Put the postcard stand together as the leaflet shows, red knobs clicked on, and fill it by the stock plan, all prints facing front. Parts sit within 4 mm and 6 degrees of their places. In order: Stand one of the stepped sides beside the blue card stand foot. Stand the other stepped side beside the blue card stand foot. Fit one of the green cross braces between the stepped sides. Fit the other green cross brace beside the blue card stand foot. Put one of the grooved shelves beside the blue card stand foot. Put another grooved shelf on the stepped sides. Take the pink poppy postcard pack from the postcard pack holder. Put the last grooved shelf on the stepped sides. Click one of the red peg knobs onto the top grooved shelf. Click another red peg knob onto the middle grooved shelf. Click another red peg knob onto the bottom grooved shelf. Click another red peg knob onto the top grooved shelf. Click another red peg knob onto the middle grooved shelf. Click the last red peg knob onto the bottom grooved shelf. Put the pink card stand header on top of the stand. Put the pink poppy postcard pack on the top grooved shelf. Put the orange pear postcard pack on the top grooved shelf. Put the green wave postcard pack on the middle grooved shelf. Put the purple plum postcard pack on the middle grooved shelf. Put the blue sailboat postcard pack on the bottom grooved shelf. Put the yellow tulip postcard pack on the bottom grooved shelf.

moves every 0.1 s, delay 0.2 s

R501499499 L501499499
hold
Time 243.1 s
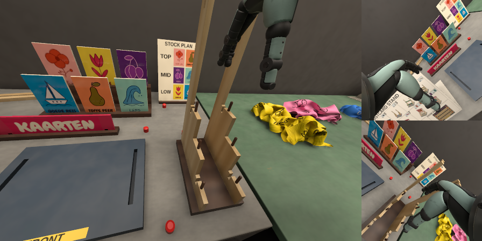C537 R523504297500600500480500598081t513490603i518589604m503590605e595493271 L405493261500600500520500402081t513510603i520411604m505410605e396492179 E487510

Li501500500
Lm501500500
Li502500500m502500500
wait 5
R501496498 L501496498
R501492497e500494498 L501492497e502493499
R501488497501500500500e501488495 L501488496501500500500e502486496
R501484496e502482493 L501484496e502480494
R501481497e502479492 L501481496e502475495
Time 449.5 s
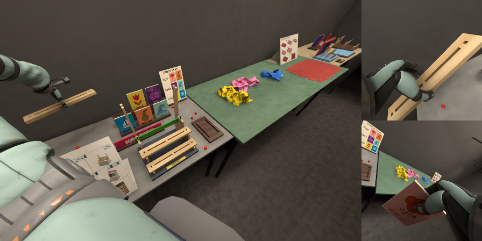C546 R625536290504599517523483596003t513531605i521546606m506547606e622513188 L357585371500600500576500435042t513488604i520433605m505433605e399503296 E528544

B536445572
B537443574
B539441576
B540441577
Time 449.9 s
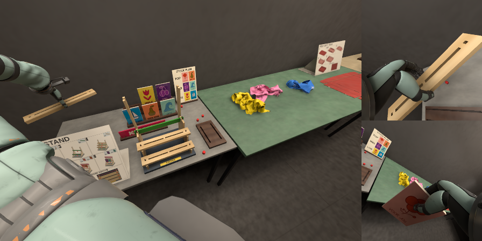C546 R625536290504599517523483596003t513531605i521546606m506547606e622513189 L357585371500600500576500435042t513488604i520433605m505433605e399503297 E528544

B540441578
B539442577
B539442576
B538443574
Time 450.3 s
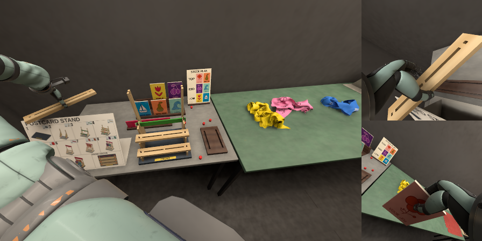C546 R625536290504599517523483596003t513531605i521546606m506547606e621513189 L357585371500600501576500435042t513488604i520433605m505433605e398503297 E528544

B537444572
Lt502490499i499505500 B535447570
B533449567
B531452562
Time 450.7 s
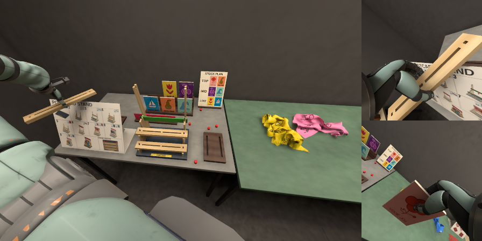C546 R625536290504599517523483596003t513531605i521546606m506547606e621513189 L357585371500600501576501435042t513488604i520433605m505433605e398503297 E528544

B529455558
B527459553
B524463547
Lt499490499 B520468541
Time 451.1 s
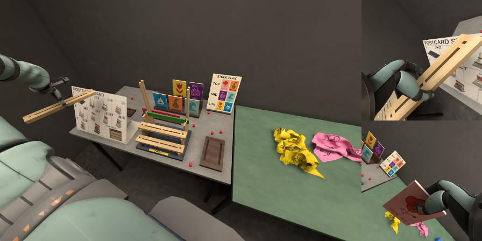C546 R625536290504599517523483596003t513531605i521546606m506547606e621513188 L357585371500600500576501435042t514488605i520433605m505434605e398503297 E528544

B517473536
B514478529
B510483522
B507488515
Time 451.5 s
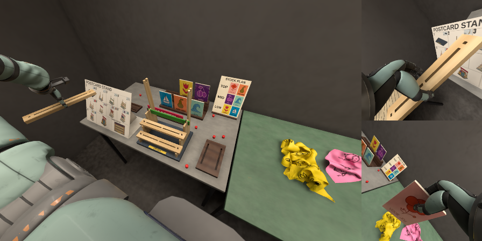C546 R625536289503599517523483596003t513531605i521546606m506547606e620513188 L357584371500600500576501435042t513488605i520433605m505434605e398503296 E528544

B504493508
hold
hold
hold
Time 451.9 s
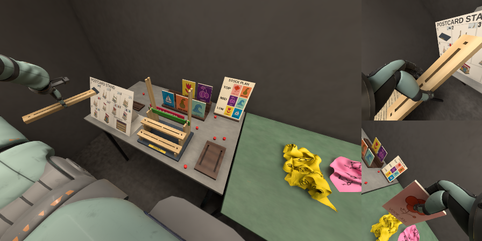C546 R625536289504599517523483596003t513531605i521546606m506547606e621513188 L357585371500600500576501435042t513488605i520433605m505434605e398503296 E528544

hold
hold
hold
hold
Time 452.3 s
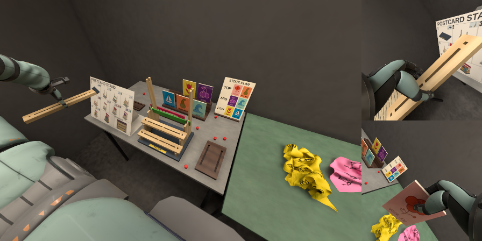C546 R625536290504599517523483596003t513531605i521546606m506547606e622513188 L357585371500600500576500435042t513488605i520433605m505434605e399503296 E528544

hold
hold
hold
B496507507
B490519518
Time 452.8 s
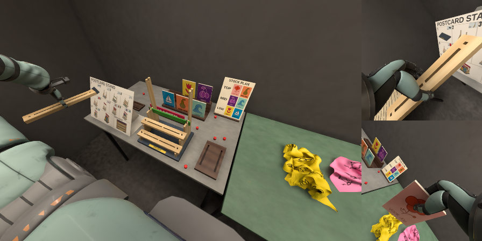C546 R625536290504599517523483596003t513531605i521546606m506547606e621513188 L357585371500600500576500435042t513488605i520433605m505434605e399503296 E528544

B485527525
B486526525
B491517516
B498506509
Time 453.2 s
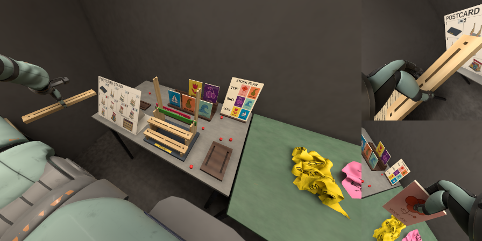C546 R624537289503599517523483596003t513531605i521546606m506547606e618513189 L356584370499600500576501435042t513488605i520433605m505434605e394504295 E528544

B503502516
B505503531
B507506545
B509509556
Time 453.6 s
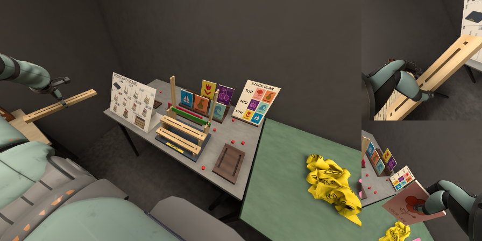C546 R627536289504598517523483596003t513531605i521546606m506547606e623514190 L358584371500600501576501435042t513488605i520433605m505434605e400502295 E528544

B509511564
B509512568
B509511567
B509510563
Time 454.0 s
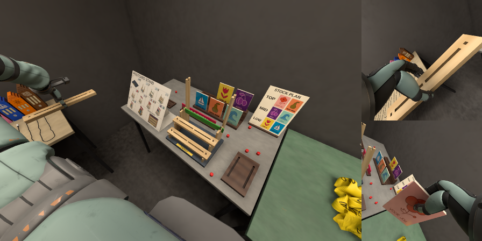C546 R625536290504599516523483596003t513531605i521546606m506547606e622513192 L356585371500600500576500435042t513488605i520433605m505434605e396504294 E528544

B508508555
B506506544
B504504531
B502502515
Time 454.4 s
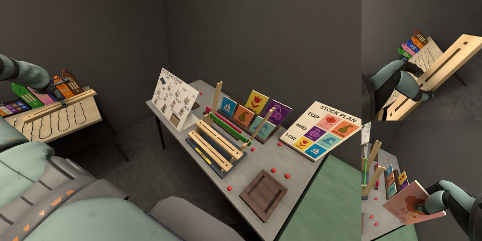C546 R625536289504599517523483596003t513531605i521546606m506547606e622514190 L357585371500600500576500435042t513488605i520433605m505434605e398503295 E528544

hold
hold
hold
hold
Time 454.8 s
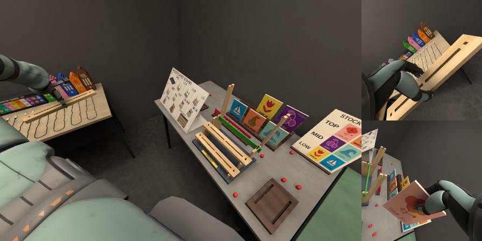C546 R625536289504599517523483596003t513531605i521546606m506547606e622513187 L357585371500600500576500435042t513488605i520433605m505434605e399503296 E528544

hold
hold
hold
hold
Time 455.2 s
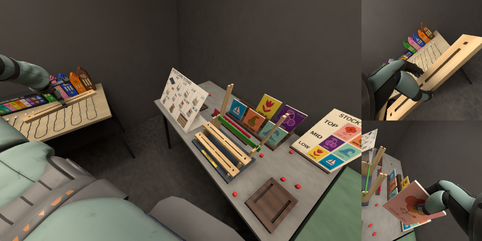C546 R625536290504599517523483596003t513531605i521546606m506547606e621513188 L357585371500600500576500435042t513488605i520433605m505434605e398503296 E528544

hold
hold
R501502498e502506501 L501501499e499504499
R501510499e504517503 L501508499e499511499
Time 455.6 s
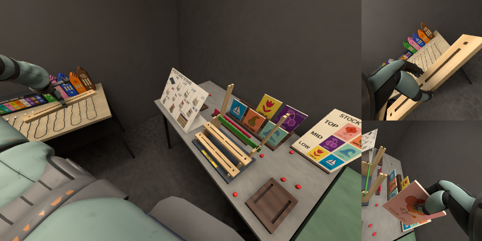C546 R625536290504599517523483596003t513531605i521546606m506547606e622513188 L357585371500600500576500435042t513488605i520433605m505434605e399503296 E528544

R501518500e505526504 L500516499e500518500
R501523500e505530503 L500522500e501522502
R501524500e504529503 L501524500e501522503
R500521499e504526502 L501520499e502520502
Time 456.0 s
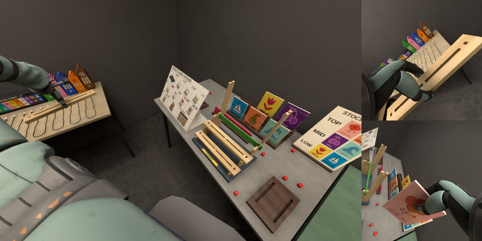C547 R624537288504599517523483596003t513531605i521546606m506547606e623518188 L356586369500600500576500435042t513488605i520433605m505434605e397505295 E528544

R500518498500500500500e503525502 L500517498e503518502
R500516497e503524502 L500515498500500500500e504518502
R499513497e502524502 L500513498e504517500
R499507497e502520502 L500507498e503513498
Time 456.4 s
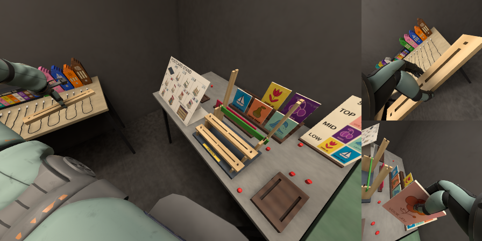C549 R623538285504599516523483596003t513531605i521546606m506547606e622519185 L354586366500600500576500435042t513488605i520433605m505434605e397504292 E528544

R500500497e501510501 L500500498e501506498
hold
hold
hold
